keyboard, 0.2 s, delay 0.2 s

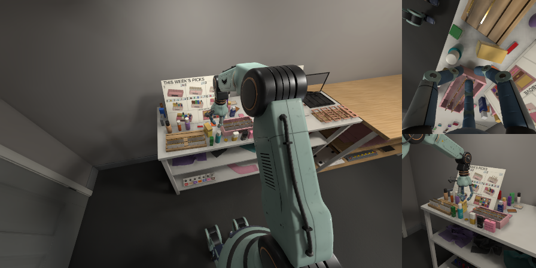R 101 571 560, 2 100 -3, -19 3 98, 24, tips 0 -20 146, 17 10 147, -17 10 146. Base. Camera 693, 0 77 64, 100 0 0

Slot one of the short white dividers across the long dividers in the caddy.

> a40 f2 s25 i1
